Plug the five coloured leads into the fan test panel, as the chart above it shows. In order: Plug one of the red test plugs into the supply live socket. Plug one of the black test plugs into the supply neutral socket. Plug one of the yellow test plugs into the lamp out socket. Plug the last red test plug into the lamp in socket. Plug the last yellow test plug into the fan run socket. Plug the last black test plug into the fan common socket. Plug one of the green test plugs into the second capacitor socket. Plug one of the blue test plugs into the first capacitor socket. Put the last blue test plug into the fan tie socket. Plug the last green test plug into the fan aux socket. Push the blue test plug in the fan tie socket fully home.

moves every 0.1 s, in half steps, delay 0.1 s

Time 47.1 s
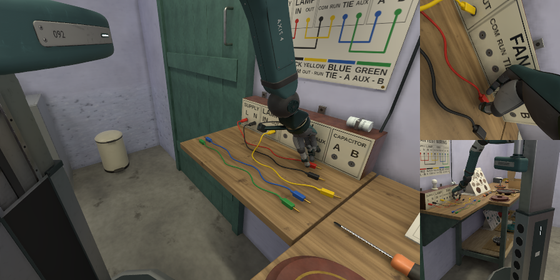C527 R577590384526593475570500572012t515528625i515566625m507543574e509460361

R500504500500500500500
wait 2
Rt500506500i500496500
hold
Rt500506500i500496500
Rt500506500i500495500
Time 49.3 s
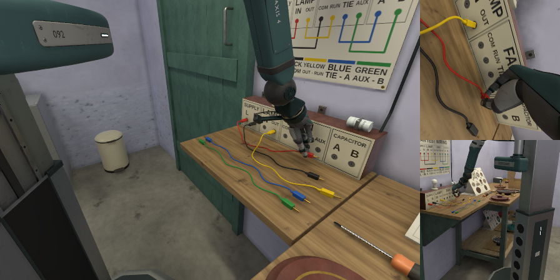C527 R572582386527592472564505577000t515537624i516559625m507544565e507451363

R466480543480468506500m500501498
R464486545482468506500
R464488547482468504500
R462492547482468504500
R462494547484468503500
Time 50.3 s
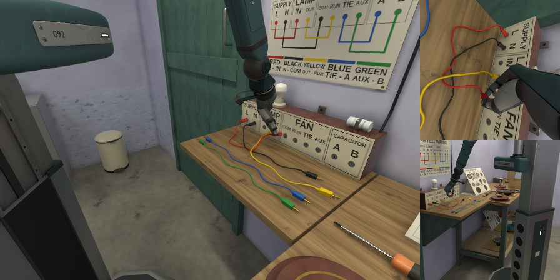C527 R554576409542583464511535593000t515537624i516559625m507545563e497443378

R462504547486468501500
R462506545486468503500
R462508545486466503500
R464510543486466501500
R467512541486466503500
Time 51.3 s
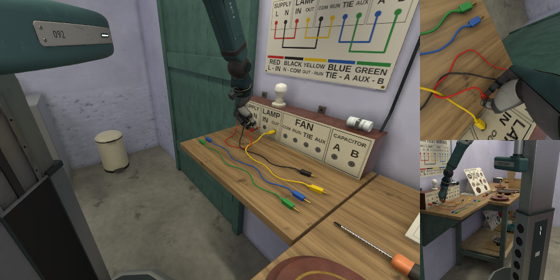C527 R542581431558577472461556573000t515537624i516559625m507545563e489452391

R509506507
R502500502500500500500
hold
hold
hold
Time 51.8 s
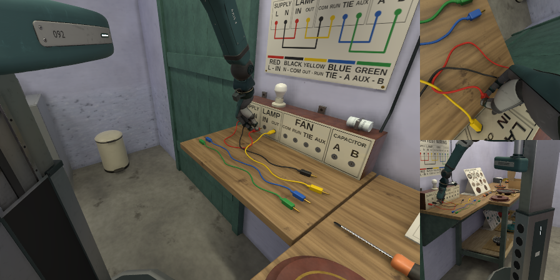C527 R544583433558577473458557571000t516537624i516559625m507545563e489456391

hold
R504498502
R510498503
R512498505
R513498507
R511500507
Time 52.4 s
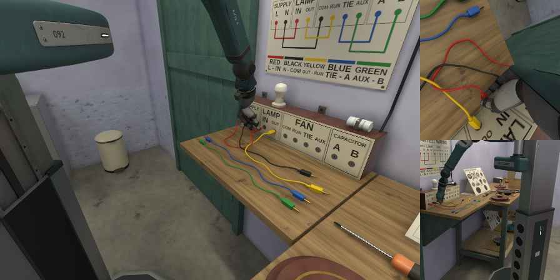C527 R546583434558577473458557571000t516537624i516559625m507545563e489457391

R508500505
hold
R502498502
hold
R500500500
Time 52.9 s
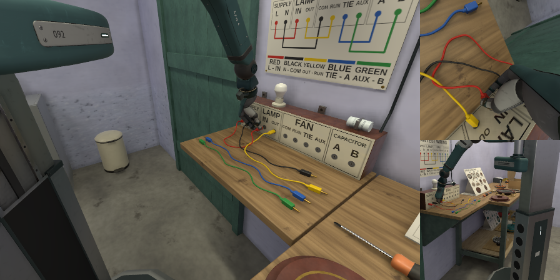C527 R547583435559576473458557571000t516537624i516559625m507545563e490458391

hold
hold
hold
R506498501
R512498503t503524490i504475489m500500501
R513498507t505532484i506468483
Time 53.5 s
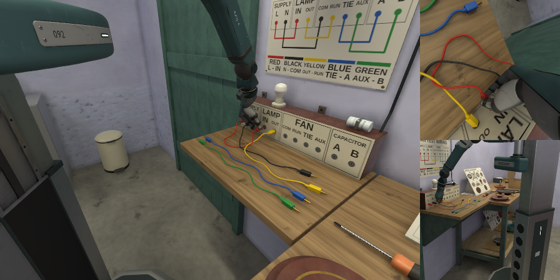C527 R547583435559576473458557571000t516537624i516559625m507545563e490459391

R513500509t504533484
R517496507i506468483
R518492500500500498500m500500499
R516494505
R515500511
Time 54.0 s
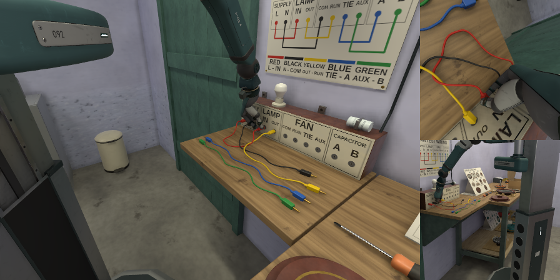C527 R549583436558576473458557570000t516538624i516559625m507545563e490461391

R517496507
R520494502
R520496502
R518500502
R514500503
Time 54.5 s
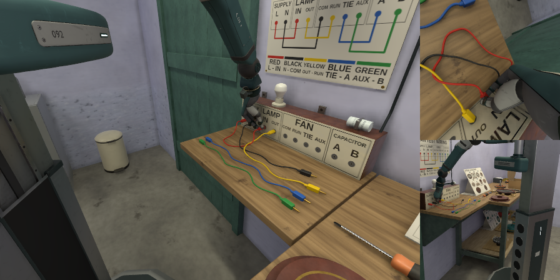C527 R550583437558576472458557570000t517538624i517559625m507545562e490462391

R512498505
hold
hold
R506500501t501525489i504474488
R502500500502500498500t500509497i501491497
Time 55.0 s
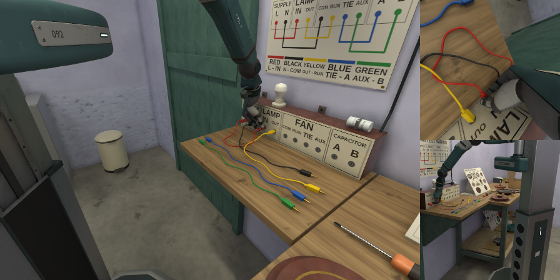C527 R551583437558576473458557570000t517538624i517559625m507545562e490462391

Rt500499500i500501500
R502498500t501497500i500503500
R492486503500498500500t500495500i500504500
R484472499502500500500t499491500i499506500m500499505
R486470479506510499500i499506500m500498507
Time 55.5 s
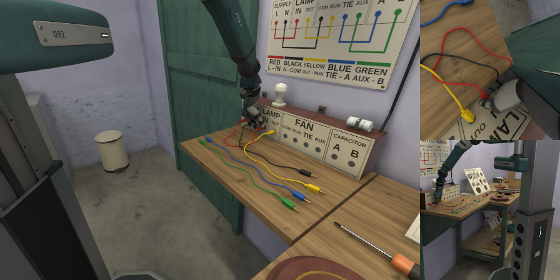C527 R550582437559576473458557570004t517535624i516563625m507545562e490460391

R498476454510522497500t499496500i499501500m500498508
R511484437512530497500t499499500m499500506
R516490432514534499500m499500502
R518496430514536497500m500500502
R518496428514534497500m500500502
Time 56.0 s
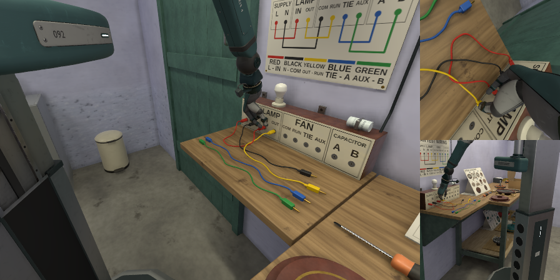C527 R550576426555578469474551582011t516528624i515566625m506543572e492448386

R520496426514534497500
R520498428514534497500
R520498428514534497500m500501501
R520498426514534497500
R520498426514534497500
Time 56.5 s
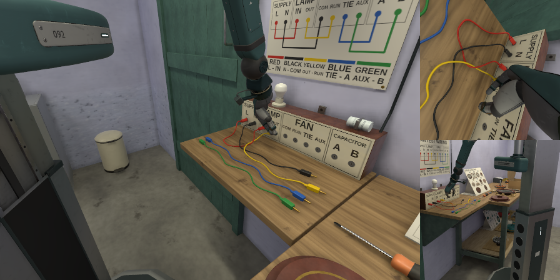C527 R554576407546581463503540592011t516528624i515566625m506543573e497442377

R520498426514534497500
R520500426514532495500
R520500426516532495500
R520500428516534495500
R518502428516534495500
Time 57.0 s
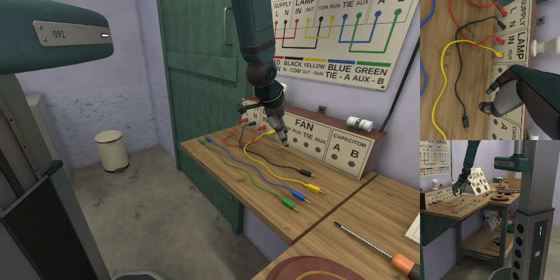C527 R559576388538584462533526591012t516528624i515566625m506543574e502440367

R518502428516532495500
R518504428516532495500
R518504428516532495500
R516506428516532495500
R516506432515530493500
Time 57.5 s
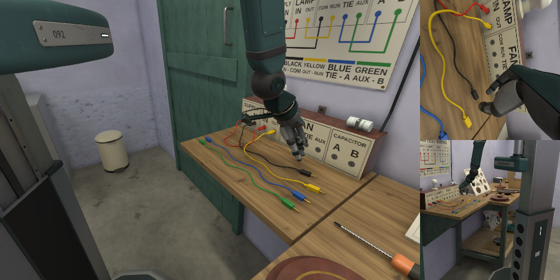C527 R563576370530588464560511579012t516528624i515566625m506543574e507441356

R515510439513528493500
R510518455510520495500
R506524473506512497500
R503518488
hold
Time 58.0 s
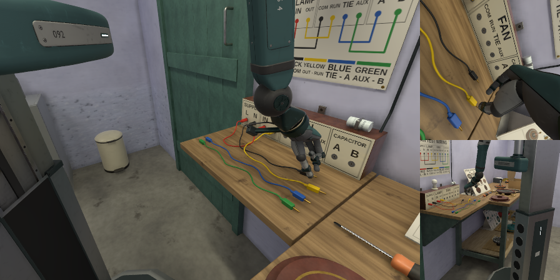C527 R566580358527591468576500565012t516528624i515566625m506543574e510445348

hold
hold
R502514500
R502530500
R500536500
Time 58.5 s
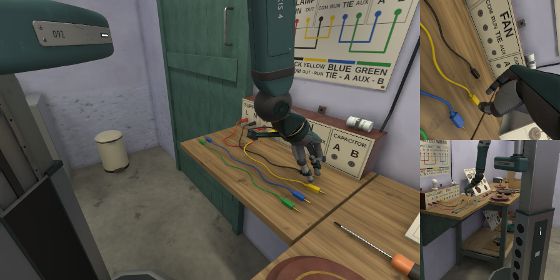C527 R566583357527591468576500565012t516528624i515566625m506543574e511447348

R500532500
R500528500
R500522500
R498514500
R500504500
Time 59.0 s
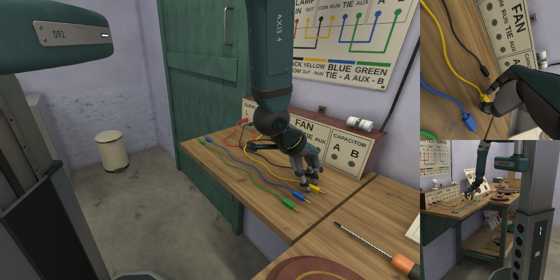C527 R566591357527591468576500565012t516528624i515566625m506543574e512455348

hold
hold
Rt499505500i500495500
hold
Ri500495500
Rt500504500i500494500
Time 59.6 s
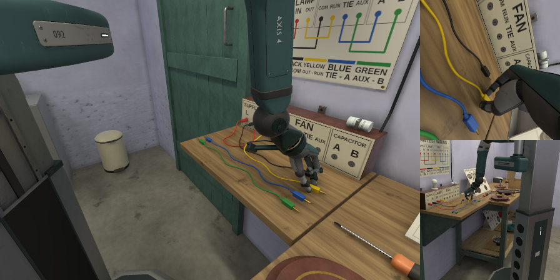C527 R566591357527591468576500565006t515532624i515562626m506543574e512456348

Rt500504500
Rt500504500i501494500
Rt501504499i501495498
Rt501510497i502489496m500500497
Rt502516494i503484493
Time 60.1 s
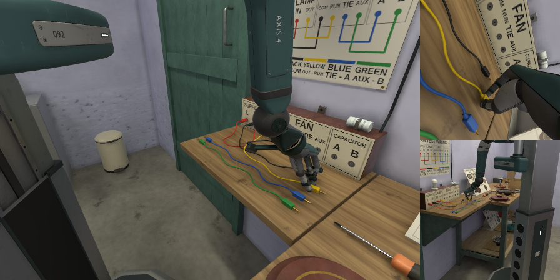C527 R566591357527591468576500565002t515534625i516558626m506543574e512456348

Rt502517493i503484493m500500497
Rt502518494i503483494m500500497
Rm500500497
R500490500m500500497
R500474502498498500500t502517494i502482493m500500497
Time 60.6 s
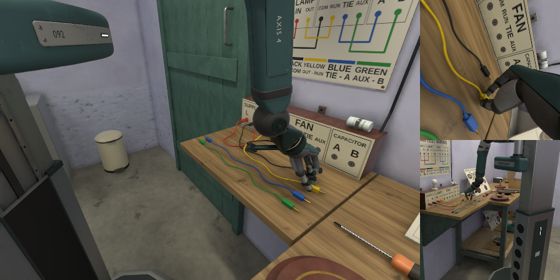C527 R566591357527591468576500565000t515536624i517558626m506544569e512456348

R499460510496492500500
R496460520490484503500m500500497
R495466531484478503500
R493478537482472506500m500500497
R491484539480470506500
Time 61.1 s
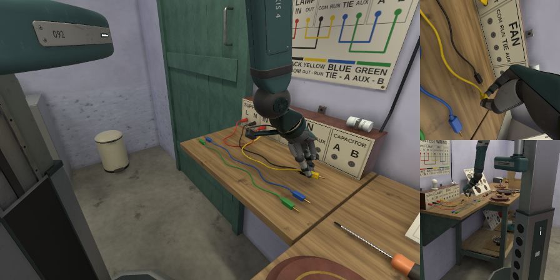C527 R565582362530588464567507574000t515536624i516558626m507544565e510447351

R491486541480468506500
R491486541480468504500m500501499
R491488541482468504500
R491490541482468504500
R491492541482468504500
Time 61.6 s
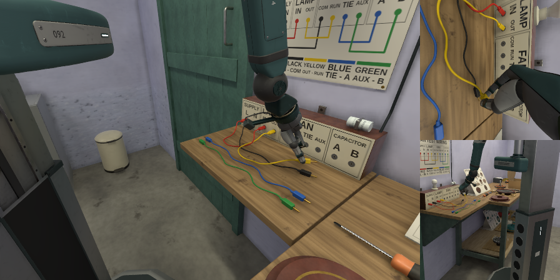C527 R563578372538582458543524587001t515536624i516558626m507545563e507443358

R491494541482468504500
R491496539482468504500
R489498541484468503500
R489500541484468503500
R489502541484468503500
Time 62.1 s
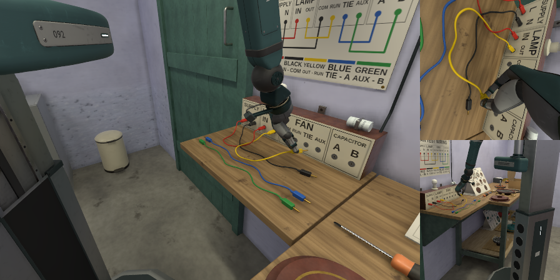C527 R561577382548577458515540591001t515536624i516558626m507545563e504442364

R491502539484468503500
R489506539484466503500
R489506541484466503500
R491508541484466503500
R493508541486468503500
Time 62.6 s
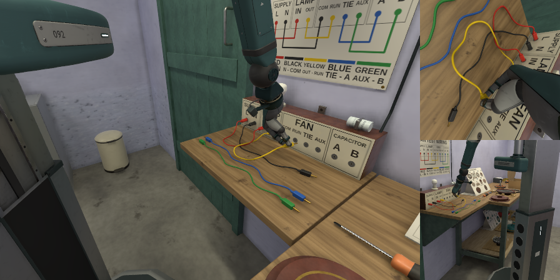C527 R559578393559572463487553584001t515536624i516558626m507545563e502443370

R499512538486470503500
R507516536488472501500
R515520529492478501500
R520518522494486501500
R517514515496492502500
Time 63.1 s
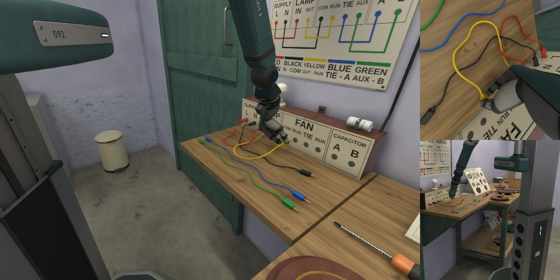C527 R562582402566570471467561572001t515536624i516558626m507545563e500450375

hold
hold
hold
R502498504502500498500
R506498505
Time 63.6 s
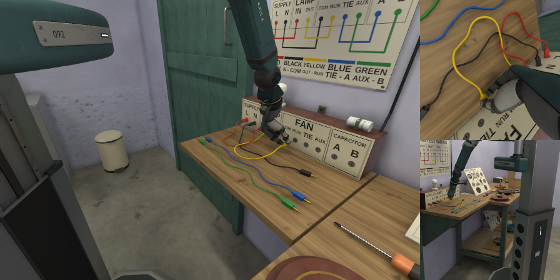C527 R563583403566570471465562570001t515536624i516558626m507545563e501453376

R511498507
R511500507
R511500507
R508500505
hold
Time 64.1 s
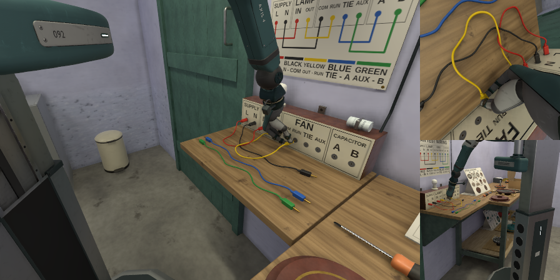C527 R566583405566569472466562571001t515536624i516558626m507545563e501455376

hold
hold
R506498501t504525489i505473487
R512496503t506533484i507466481
R513498507t505533483i507465480
R515500509
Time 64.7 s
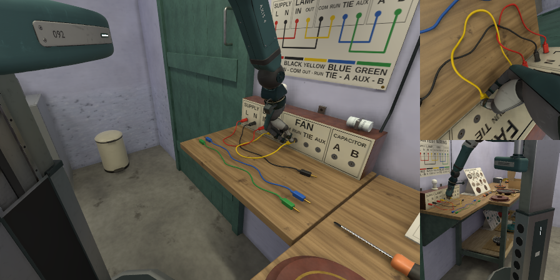C527 R567583406566569471465562570000t515536624i516557626m507545563e501455376

R516496505
R516494501
R516496505
R515498511
R519496506
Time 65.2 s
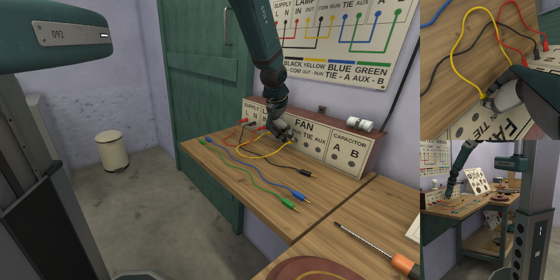C527 R569583407566570471465562570000t516537624i517558626m507545563e501457376

R520492502
R520496502
R520500502
R516498503
R512496505
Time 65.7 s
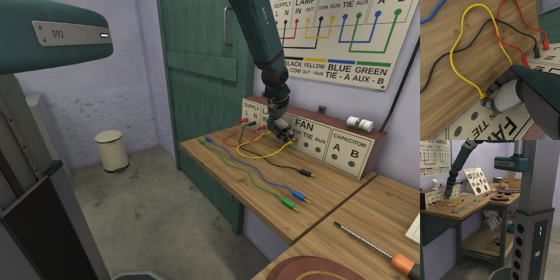C527 R570583407566570471465562570000t516537624i517558626m507545563e501458376

hold
hold
R508498501t503525489i505472486
R504500500t501509498i501490497
R504500500t500499500i500501500
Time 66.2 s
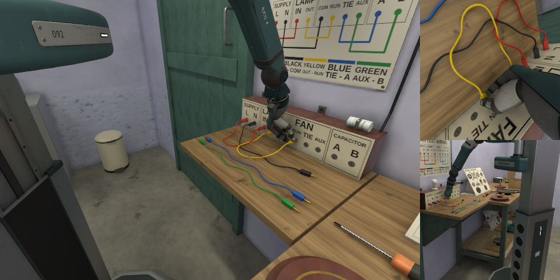C527 R570583407566569471465562570000t516536624i516558626m507545563e501458376

R502498500t500497500i500503500
R492486503t500496499i500505499
R480474504502502500500t499492500i499507499m500499505
R479472494508512499500t500494500i499506499m500499504
R486480481512524497500t500497501i499503500m500499508
